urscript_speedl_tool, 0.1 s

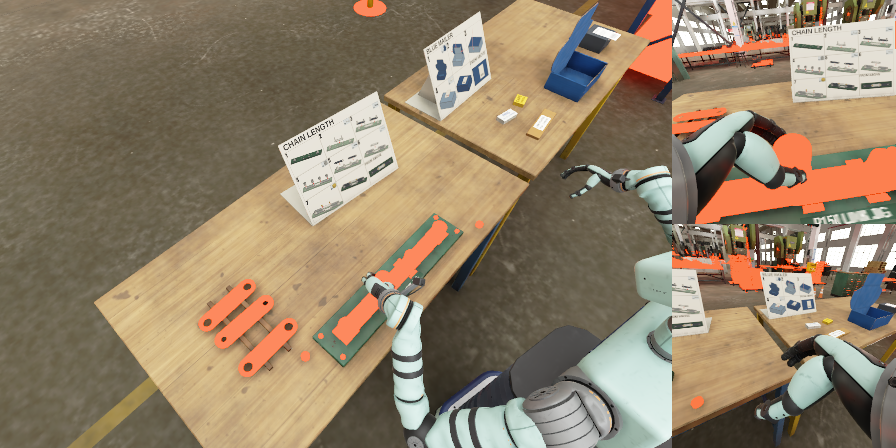R 706 865 772, -64 76 3, 4 0 100, 67, tips 12 -1 104, 18 79 105, 3 79 105. L 127 949 491, 30 78 56, 88 0 -47, 38, tips 12 -12 105, 18 -63 105, 3 -62 105. Base. Camera 1916, 0 81 59, 100 0 0

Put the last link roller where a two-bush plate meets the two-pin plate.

speedl(in_tool([0.000, 0.000, 0.000, 0.00, 0.00, 0.00]), a=5) # right
rq_move(41) # right
set_thumb([0.000, 0.000, 0.000]) # right
set_index([0.000, 0.000, 0.000]) # right
set_middle([0.000, 0.000, 0.000]) # right
speedl(in_tool([-0.017, -0.005, 0.018, 0.00, 0.00, 0.00]), a=5) # left
rq_move(181) # left
set_thumb([0.000, 0.000, 0.000]) # left
set_index([0.000, 0.000, 0.000]) # left
set_middle([0.000, 0.000, 0.000]) # left
set_base([0.000, 0.000, 0.00])
